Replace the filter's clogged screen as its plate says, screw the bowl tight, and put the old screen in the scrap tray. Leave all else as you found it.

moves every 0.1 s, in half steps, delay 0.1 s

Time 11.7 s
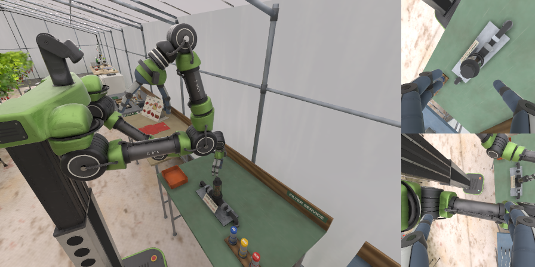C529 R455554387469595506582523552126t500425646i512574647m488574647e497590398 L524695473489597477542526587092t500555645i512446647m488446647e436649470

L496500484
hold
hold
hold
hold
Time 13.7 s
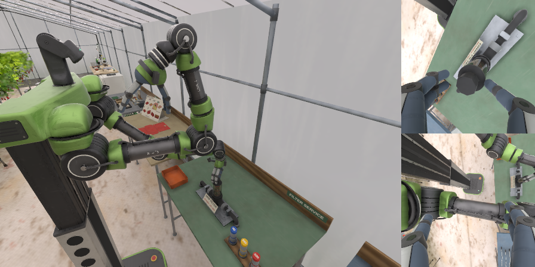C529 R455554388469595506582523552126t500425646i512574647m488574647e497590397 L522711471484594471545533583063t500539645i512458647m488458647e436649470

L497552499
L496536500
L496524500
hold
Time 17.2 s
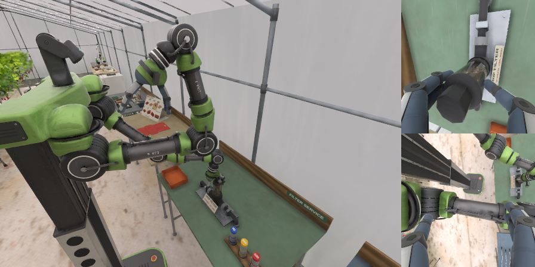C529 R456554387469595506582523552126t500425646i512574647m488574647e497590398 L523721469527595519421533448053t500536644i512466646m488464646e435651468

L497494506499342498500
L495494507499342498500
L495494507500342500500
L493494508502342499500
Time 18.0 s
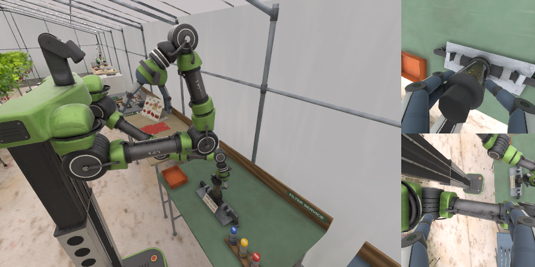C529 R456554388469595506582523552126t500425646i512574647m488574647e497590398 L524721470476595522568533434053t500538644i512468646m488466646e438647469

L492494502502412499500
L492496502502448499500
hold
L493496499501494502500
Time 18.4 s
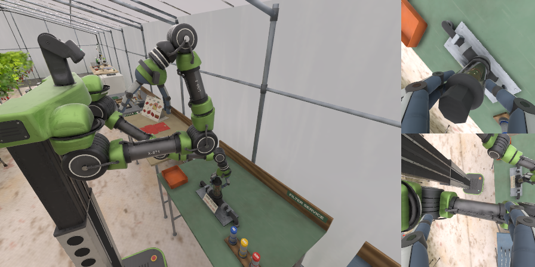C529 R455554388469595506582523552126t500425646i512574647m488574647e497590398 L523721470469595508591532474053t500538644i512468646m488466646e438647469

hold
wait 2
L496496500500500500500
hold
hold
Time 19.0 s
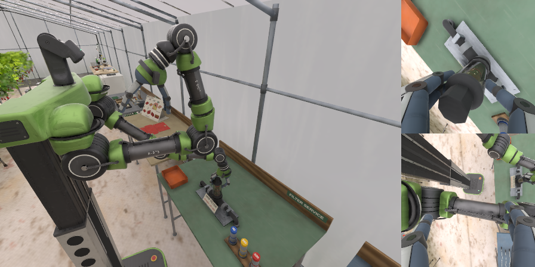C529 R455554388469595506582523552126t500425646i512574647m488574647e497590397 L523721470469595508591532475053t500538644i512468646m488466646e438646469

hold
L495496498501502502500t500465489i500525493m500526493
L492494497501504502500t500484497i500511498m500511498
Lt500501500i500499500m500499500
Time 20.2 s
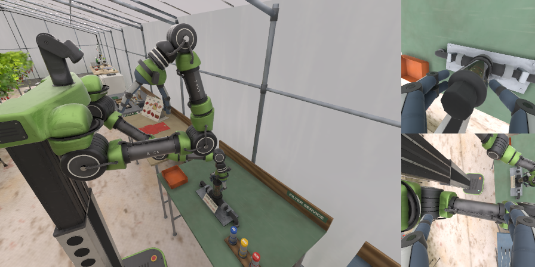C529 R455554387469595506582523552126t500425646i512574647m488574647e497590397 L522721470483594529547534419072t500547645i512458647m488458647e438647468

L493498499498656501500t500497500
L493498499498656501500
L492498502498656501500
L492498502498656501500
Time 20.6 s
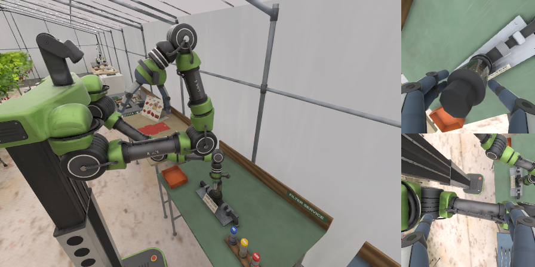C529 R455554388469595506582523552126t500425646i512574647m488574647e497590397 L522721470511594531466533412070t500545645i512457647m488457647e436650468

L493498504498654501500
L493498504500654500500
L494498506500654500500
L496498505500656500500
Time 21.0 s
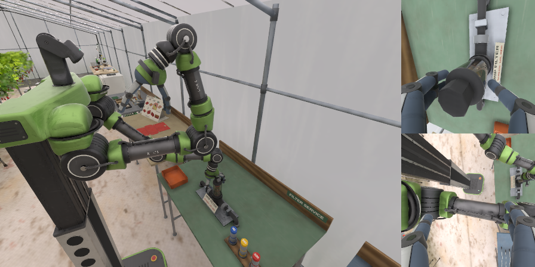C529 R455554388469595506582523552126t500425646i512574647m488574647e497590397 L522720470532594511411533470070t500545645i512457647m488457647e434651469

L496498505501656502500
L498498505501656502500
L498498505501656502500
L500498504501656502500
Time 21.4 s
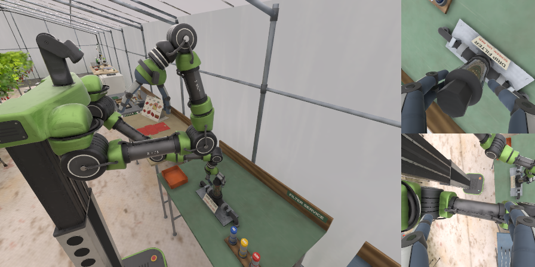C529 R455554388469595506582523552126t500425646i512574647m488574647e497590397 L522721470528594482421533551070t500545645i512457647m488457647e434651470

L499498503500656500500
L501496502502656499500
L501498502502652499500
L501498502502634499500
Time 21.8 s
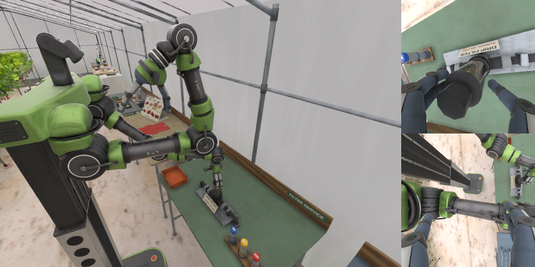C529 R455554388469595506582523552126t500425646i512574647m488574647e497590397 L522720470504594467490533594070t500545645i512457647m488457647e436650470

L500498500502608499500
L498496501502568499500
hold
L496498500
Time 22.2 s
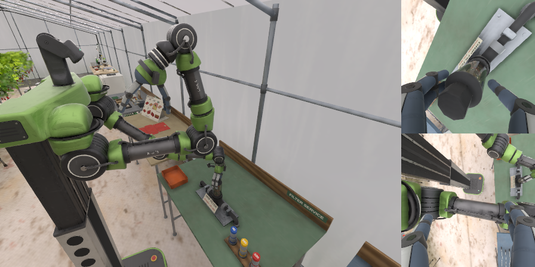C529 R455554388469595506582523552126t500425646i512574647m488574647e497590397 L523720471485595471543533584070t500545645i512457647m488457647e437648470

hold
hold
Lt500496500i500504500m500504500
L496498502500498500500t500495500i500505500m500505500
L496498502500496500500t500495500i500505500m500505500
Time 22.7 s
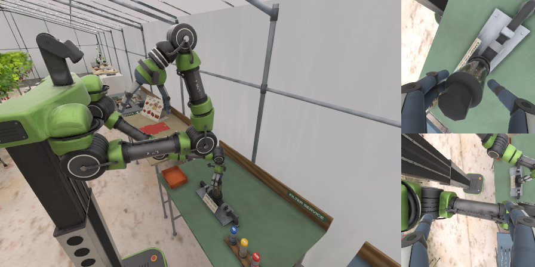C529 R455554388469595506582523552126t500425646i512574647m488574647e497590397 L523720471485595471545532583067t500543645i512459647m488459647e437648470

Lt500495500i500505500m500505500
L496498500500496500500t500495500i500505500m500505500
L496498500500492500500t500495500i500505500m500501500
L496498500499472498500t500493499i500505499m500505499
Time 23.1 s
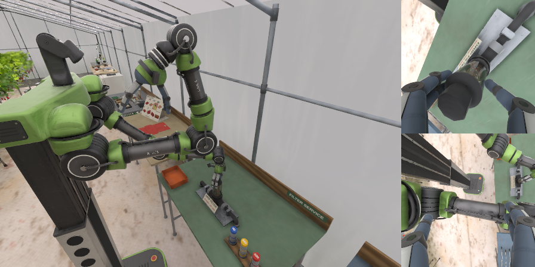C529 R455554388469595506582523552126t500425646i512574647m488574647e497590397 L522721471485595471543532584059t500539645i512463647m488462647e437648470

L494498501499448498500t500478495i500516497m500517497
L493498499498410501500t500464488i500527493m500529493
L491496500498378501500t500461485i500530491m500532491
L491496500500356500500t500461485i500532491m500533491
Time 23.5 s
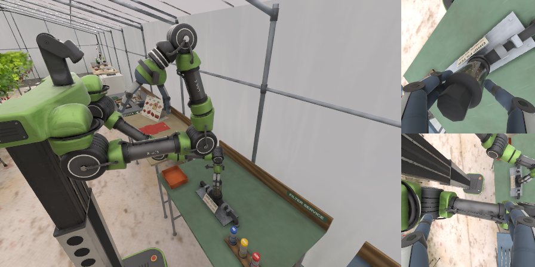C529 R455554388469595506582523552126t500425646i512574647m488574647e497590397 L522721471496594467513533594054t500536645i512465646m488463646e436649470

L493496499500346500500m500533490
L495494498500344500500i500532490m500534490
L495494498498344501500
L497494499498344501500
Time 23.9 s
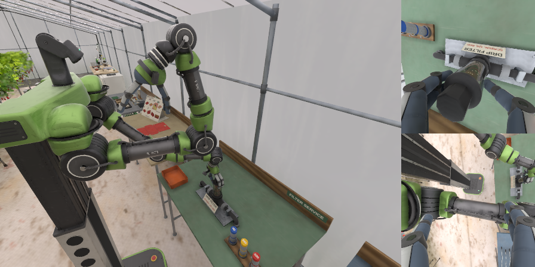C529 R455554387469595506582523552126t500425646i512574647m488574647e497590397 L522721470522595476438533571053t500535644i512465646m488463646e434651470

L497494499500344500500
L498494501499344498500
L498494501499344498500
L499494503499342498500
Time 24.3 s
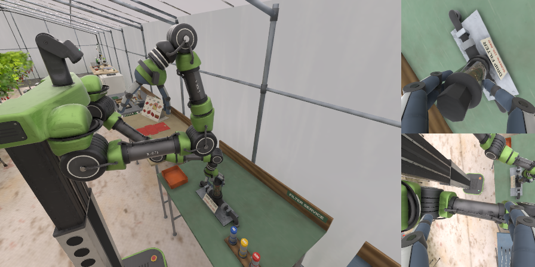C529 R455554387469595506582523552126t500425646i512574647m488574647e497590397 L522721469533595502406533497053t500535644i512465646m488463646e434651469

L500496504499342498500
L498496505499342498500
L498496505499342498500
L497496508499342498500
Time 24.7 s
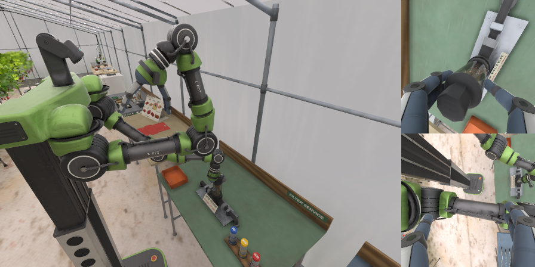C529 R456554387469595506582523552126t500425646i512574647m488574647e497590398 L523720469519594527443533425053t500536644i512466646m488464646e435650468

L497496508499342498500
L496496509502344499500
L493496508502344499500
L493496508502344499500i500529491m500531491
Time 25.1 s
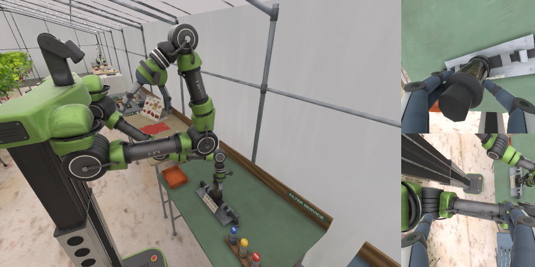C529 R456554387469595506582523552126t500425646i512574647m488574647e497590398 L524720469491595531523533408053t500537644i512467646m488465646e438648468

L492496506502346499500
L492496506502366499500
L491496505502392499500
L492496502502432499500
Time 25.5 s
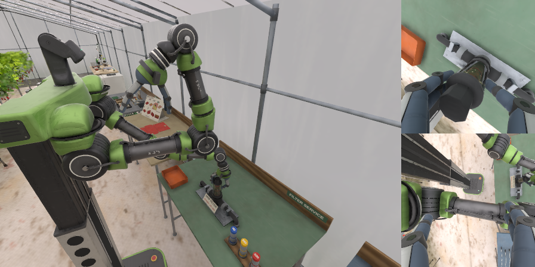C529 R456554388469595506582523552126t500425646i512574647m488574647e497590398 L524720470471595514583532455053t500537644i512468646m488466646e438647469

hold
hold
L493498499501496502500
hold
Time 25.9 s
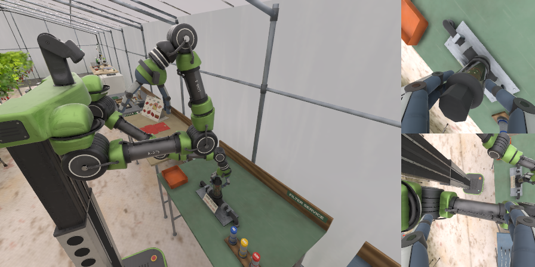C529 R455554388469595506582523552126t500425646i512574647m488574647e497590398 L523720470469595508591532475053t500537644i512467646m488466646e438647469

hold
hold
L496496500500500500500
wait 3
L496498500500500500500
hold
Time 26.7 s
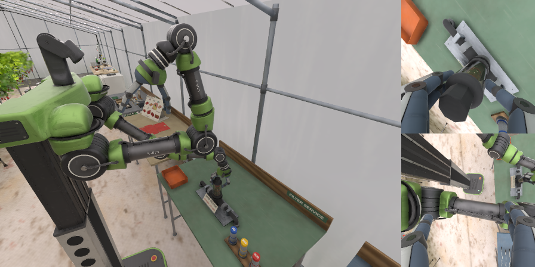C529 R455554388469595506582523552126t500425646i512574647m488574647e497590397 L523720470469595507592532476053t500537644i512467646m488466646e439646469

hold
hold
L496498500500500500500
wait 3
L493496499501502502500t500467490i500523494m500525493
L492496497501504502500t500487498i500509499m500510499
L492496497501506502500t500501500i500499500m500499500
L492498497501510502500t500502500i500498500m500498500
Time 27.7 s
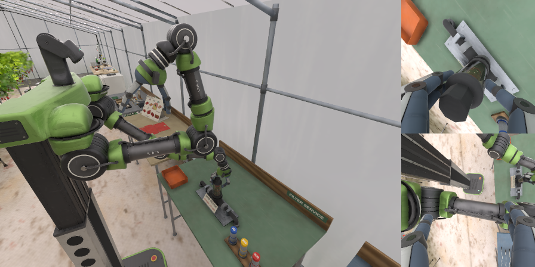C529 R455554388469595506582523552126t500425646i512574647m488574647e497590397 L523720470469595508591532475054t500538644i512467646m488465647e439646469

L492498497501530502500t500502500i500497500m500497500
L492498497500556500500t500502500i500496500m500496500
L491498496500594500500t500505501i500492500m500493500
L491498496500624500500t500505501
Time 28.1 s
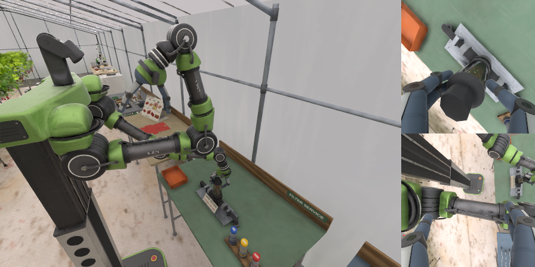C529 R455554388469595506582523552126t500425646i512574647m488574647e497590397 L523720470470594512587533463061t500542644i512464646m488463647e439646469

L491500496500644500500t500504501
L492498497500652500500
L492498497500656500500t500498500
L493498499498656501500i500499500
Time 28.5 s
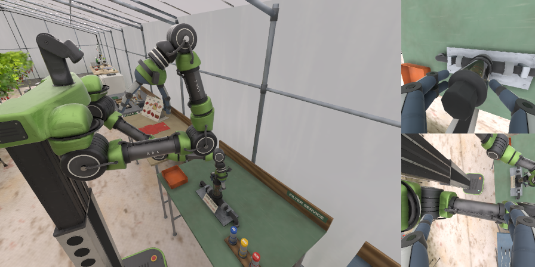C529 R455554387469595506582523552126t500425646i512574647m488574647e497590397 L522720470486594530538533414072t500547645i512458646m488457647e437648468

L493498499498656501500
L492498502498654501500
L492498502498654501500
L493498504498654501500
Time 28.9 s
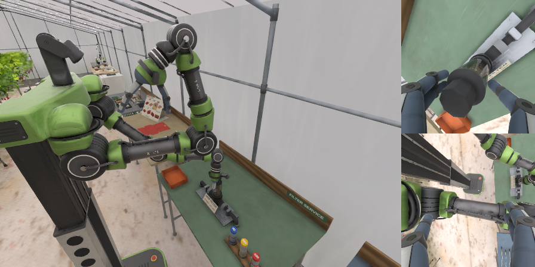C529 R455554388469595506582523552126t500425646i512574647m488574647e497590397 L522720470515594530457533416070t500545645i512457646m488457647e435650468

L495498503500656500500
L494498506500656500500
L496498505501656502500
L497498506501656502500
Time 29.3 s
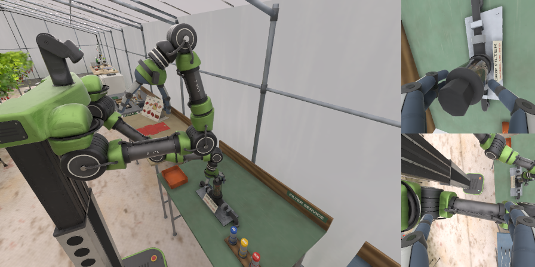C529 R455554388469595506582523552126t500425646i512574647m488574647e497590397 L522720470533594507408534481070t500545645i512457646m488457647e433652469

L498498505501656502500
L498498505500656500500
L499498503500656500500
L499498503500656500500
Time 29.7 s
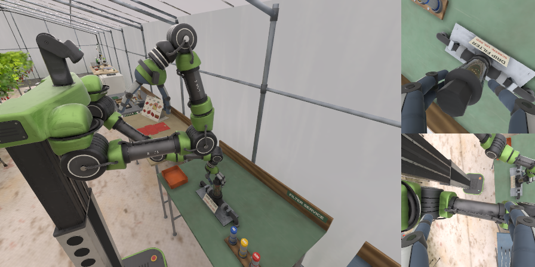C529 R455554388469595506582523552126t500425646i512574647m488574647e497590397 L522720471526594479427533559070t500545645i512457646m488457647e434651470

L501498502502656499500
L501498502502652499500
L501498502502632499500
L500498500502608499500
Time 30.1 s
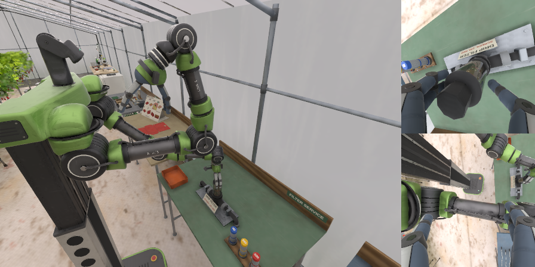C529 R455554388469595506582523552126t500425646i512574647m488574647e497590397 L522720471500594466500534594070t500545645i512457646m488457647e436649470

L498498501502568499500
hold
hold
hold
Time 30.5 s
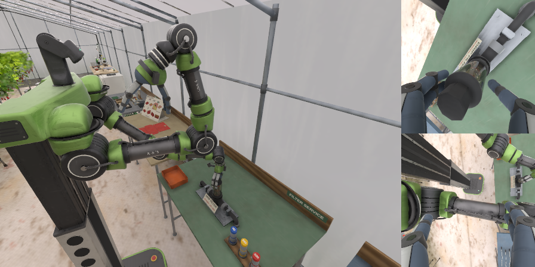C529 R455554388469595506582523552126t500425646i512574647m488574647e497590397 L523720471485594471544533583070t500545645i512457646m488457647e437648470

hold
Lt500495500i500504500m500504500
L497496499500498500500i500505500m500505500
L497496499500496500500t500495500i500505500
Lt500495500i500505500m500505500
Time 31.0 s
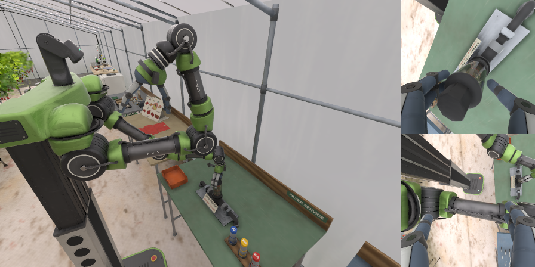C529 R455554388469595506582523552126t500425646i512574647m488574647e497590397 L522720471485595471545533583065t500542645i512459646m488459647e437648470

L496498500500496500500t500495500i500505500m500505500
L496498500500492500500t500495500i500505500m500505500
L494498501500472500500t500501500i500505500m500499500
L494498501500448500500t500492499i500505499m500506499
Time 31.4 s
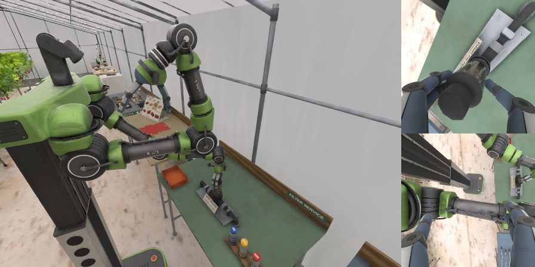C529 R455554388469595506582523552126t500425646i512574647m488574647e497590397 L523720471486595471543533584058t500538645i512464647m488462647e437648470

L492498502500410500500t500477494i500516496m500518496
L492498502500378500500t500463487i500527493m500530492
L491498500500356500500t500461485i500530491m500532491
L493496499500346500500t500461485i500531491m500534490
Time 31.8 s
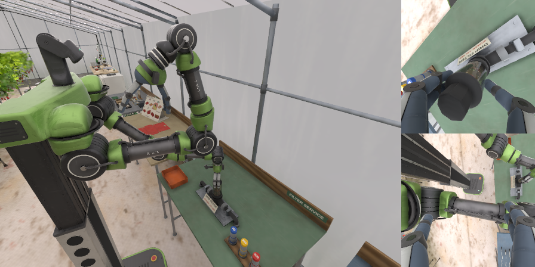C529 R455554388469595506582523552126t500425646i512574647m488574647e497590397 L522720470499594467504533594054t500535644i512466646m488463646e436650470

L493496499500344500500
L496496500500344500500
L496496500500344500500
L498496501500344500500
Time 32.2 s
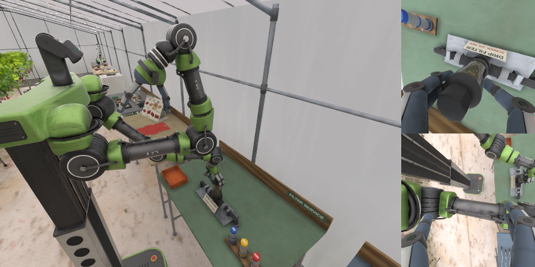C529 R455554387469595506582523552126t500425646i512574647m488574647e497590397 L522720470525595479430533564053t500534644i512466646m488463646e434651469

L498496501499344498500
L499496503499344498500
L499496503499344498500
L498496505497342499500
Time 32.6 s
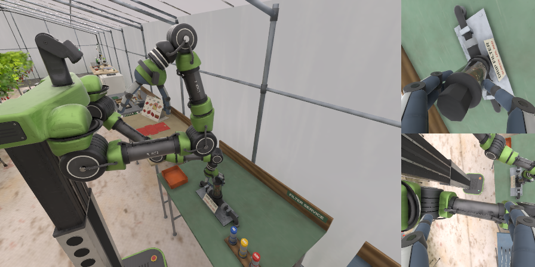C529 R455554387469595506582523552126t500425646i512574647m488574647e497590397 L522720469532594506406533487053t500535644i512466646m488463646e434651468

L498496505499342498500
L497496508499342498500
L497496508499342498500
L496496509501342497500
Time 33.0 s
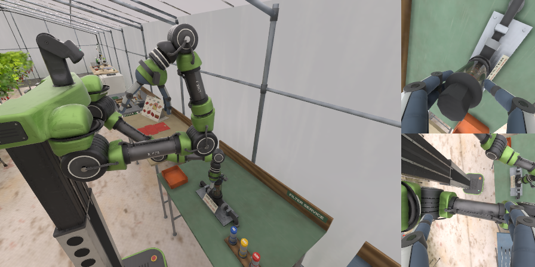C529 R456554387469595506582523552126t500425646i512574647m488574647e497590398 L523720469516595529451533419053t500535644i512466646m488464646e436649468

L496496509502342499500
L493496508502344499500
L493496508502344499500
L491498509502348499500m500531491
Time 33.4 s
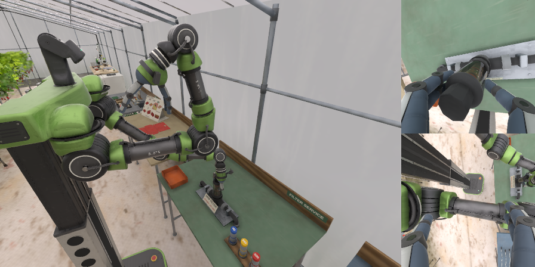C529 R456554387469595506582523552126t500425646i512574647m488574647e497590398 L524719469487594530533533411053t500537644i512468646m488465646e438647468

L492498506502366499500
L491498505502392499500
L490498503502432499500
hold
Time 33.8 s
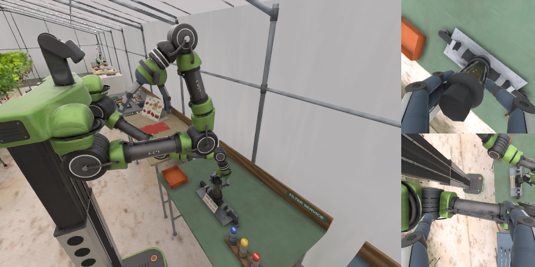C529 R455554388469595506582523552126t500425646i512574647m488574647e497590398 L523719470470595512586532461053t500537644i512468646m488466646e438647469

L491498500501488502500
hold
hold
hold
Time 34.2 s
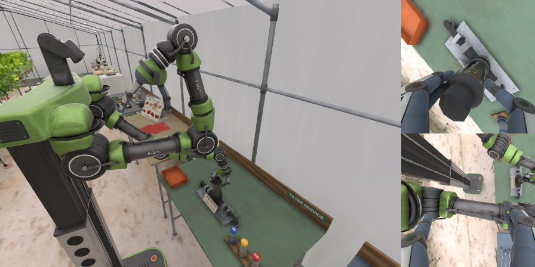C529 R455554388469595506582523552126t500425646i512574647m488574647e497590398 L523719470469595508591532475052t500537644i512468646m488465646e438647469

L496496500500500500500
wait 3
L496498500500500500500
hold
hold
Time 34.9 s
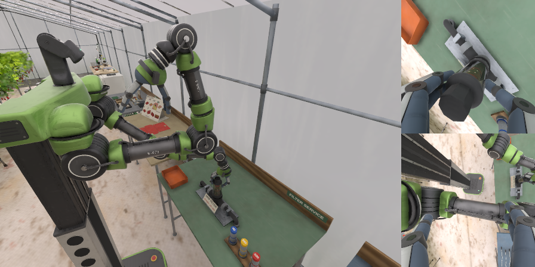C529 R455554388469595506582523552126t500425646i512574647m488574647e497590397 L523719470469595507592532476052t500536644i512468646m488465646e438647469

hold
L496498500500500500500
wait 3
L493498499501504502500t500467490i500523494m500525494
L492498497501506502500t500487498i500509499m500510499
L492498497501506502500t500501500i500499500m500499500
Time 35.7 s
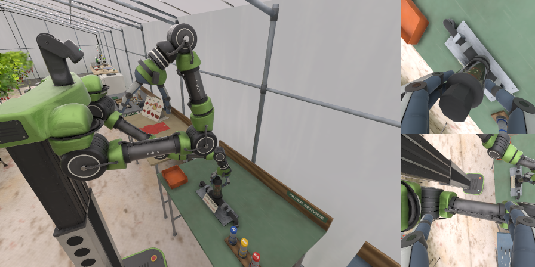C529 R455554388469595506582523552126t500425646i512574647m488574647e497590397 L523719470469595507591532475053t500537644i512468646m488465647e438647469

L492498497501510502500t500502500i500498500m500498500
L492498497501528502500t500502500i500497500m500497500
L491498496501556502500t500503500i500496500m500496500
L491498496500594500500t500505501i500491500m500494500
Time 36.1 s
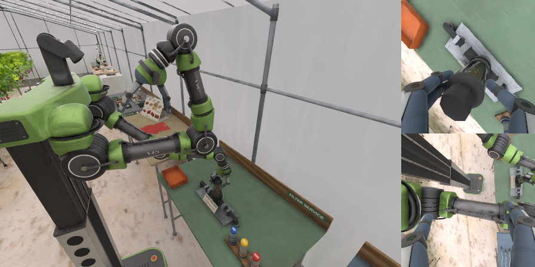C529 R455554388469595506582523552126t500425646i512574647m488574647e497590397 L523719470469595511589533467059t500541644i512465647m488463647e438647469

L491500496500624500500t500505501
L491500496500644500500t500504501
L491500496500652500500i500498500
L492498497498656501500t500498500
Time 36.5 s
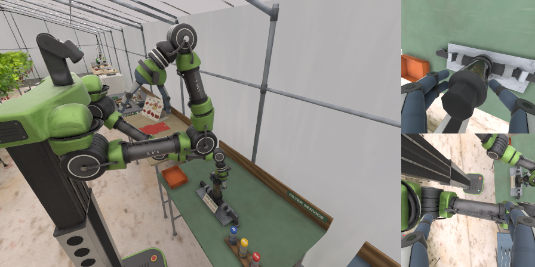C529 R455554387469595506582523552126t500425646i512574647m488574647e497590397 L522719470483594529547534419071t500547645i512458647m488458647e437648468

L493496499498656501500
L494498501498656501500
L492498502498656501500
L493498504498656501500
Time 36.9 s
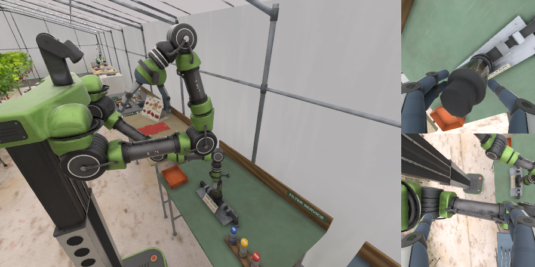C529 R455554388469595506582523552126t500425646i512574647m488574647e497590397 L522719470511594531466533412070t500545645i512458647m488458647e435650468

L493498504498656501500
L495498503500654500500
L493498504500654500500
L496498505500654500500
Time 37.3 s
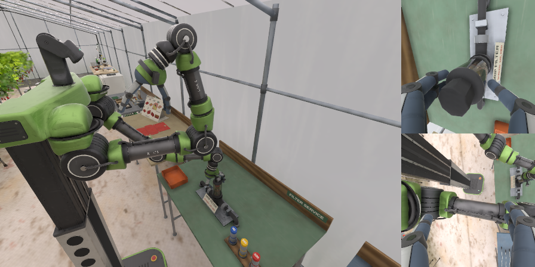C529 R455554388469595506582523552126t500425646i512574647m488574647e497590397 L522719470532594511410533471070t500545645i512458647m488458647e434651469

L497498506501656502500
L498498505501656502500
L498498505501656502500
L499498503501656502500
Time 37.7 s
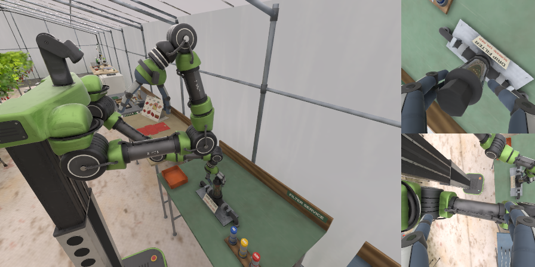C529 R455554388469595506582523552126t500425646i512574647m488574647e497590397 L522719471528594482421533551070t500545645i512458647m488458647e434651470

L499498503500656500500
L501498502500656500500
L501498502502652499500
L501498502502634499500
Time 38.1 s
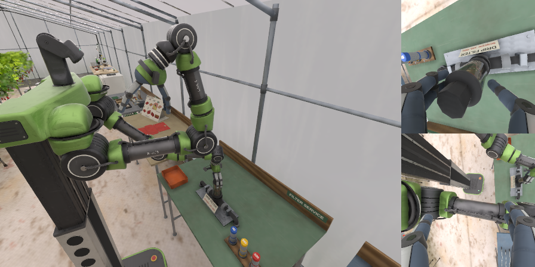C529 R455554388469595506582523552126t500425646i512574647m488574647e497590397 L522719470504594467489534594069t500545645i512458647m488458647e436650470

L500498500502608499500
L498496501502568499500
hold
hold
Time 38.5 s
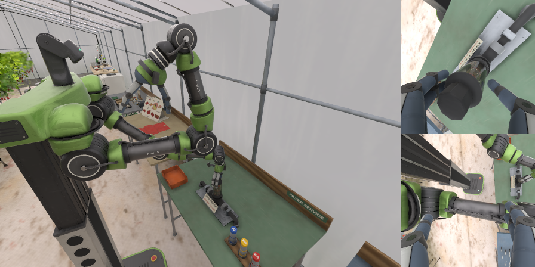C529 R455554388469595506582523552126t500425646i512574647m488574647e497590397 L523719471485594471543533584069t500545645i512458647m488458647e437648470

L496498500
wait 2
R494494501501500506500 Lt500495500i500505500m500505500
R489488501501498515500 L498498501500498500500
R482474505502498530500 L496498500500496500500t500495500i500505500
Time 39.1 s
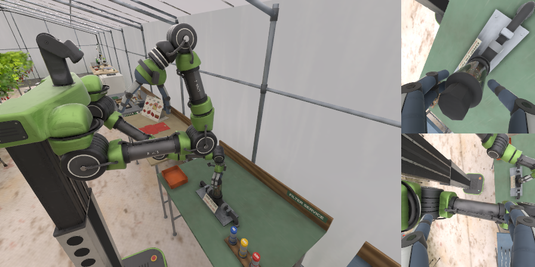C529 R455554388469595506582524552126t500425646i512574647m488574647e497590397 L522719471485595471545532583068t500544645i512458647m488458647e437648470

R477460508505496543500 Lt500495500i500505500m500505500
R475446513508496557500 L496498500500496500500t500495500i500505500m500501500
R477434517509496568500 L496498502500492500500t500495500i500505500
R485424519511500573500 L496498502500474500500t500501500i500505500m500499500
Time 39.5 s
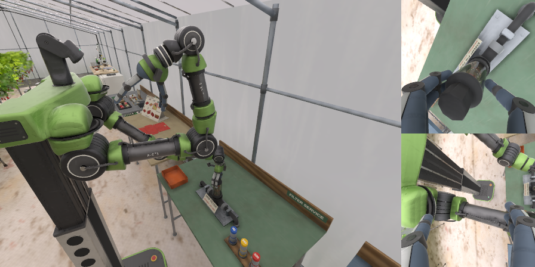C529 R452548389449586507574539554126t500425646i512574647m488574647e497593396 L522719471485595471543532584058t500538645i512464647m488462647e437648470

R496416522512502575500 L494498501499448498500t500486497i500510498m500512498
R510412527514506574500 L493498499499410498500t500471492i500522495m500525495
R521410532514510574500 L491496500499376498500t500460484i500531490m500534490
R535410536515514571500 L491496500500356500500t500462485m500532491
